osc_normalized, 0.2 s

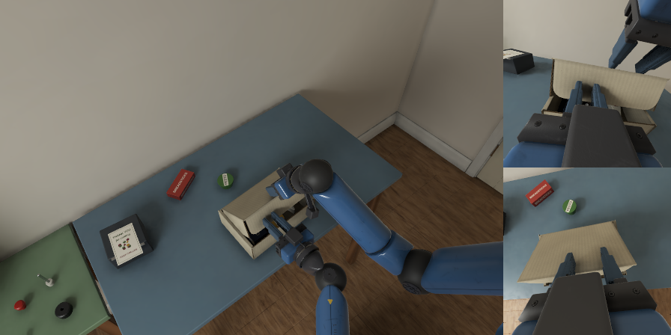R 632 -37 184, 59 6 -81, 11 -99 0, 50. L 574 31 138, 99 11 -6, 11 -99 -1, 20. Base. Camera 165 273 1000, 55 -27 -79, -53 -84 -8

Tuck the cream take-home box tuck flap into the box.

[-0.069, -0.005, -0.104, 0.000, 0.000, 0.000, -0.06, -0.015, 0.000, -0.120, 0.000, 0.000, 0.000, 0.57, 0.000, 0.000, 0.000]
